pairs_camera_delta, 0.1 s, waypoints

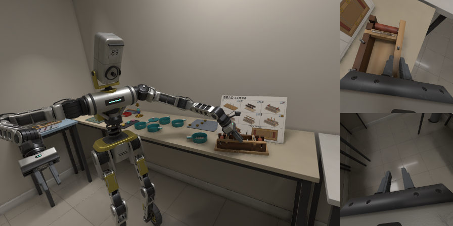R -406 246 601, 61 75 -25, -65 30 -70, 29. L 415 155 1029, 67 74 4, -35 36 -86, 17. Base. Camera 592, -11 -95 -31

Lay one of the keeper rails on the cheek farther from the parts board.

R: position x=+0 y=+0 z=+0 rotation rx=+0.1 ry=-0.1 rz=+0.2 | L: position x=+0 y=+1 z=+1 rotation rx=+0.3 ry=-0.1 rz=+0.3 grip=+12 | base forward=+0 left=+0 turn_left=+0.0
